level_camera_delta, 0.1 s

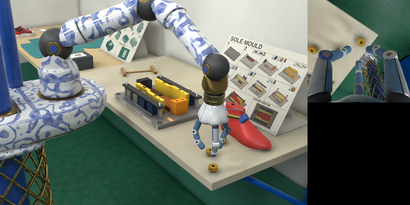R 164 589 1020, 0 100 1, -85 0 -52, 42, tips 0 -29 147, 25 14 147, -25 14 146. Base. Camera 1487, -1 40 92, 100 1 0

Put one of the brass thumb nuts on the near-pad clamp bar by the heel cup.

R508511488499500499501t500500500i500500500m500500500 B500500500
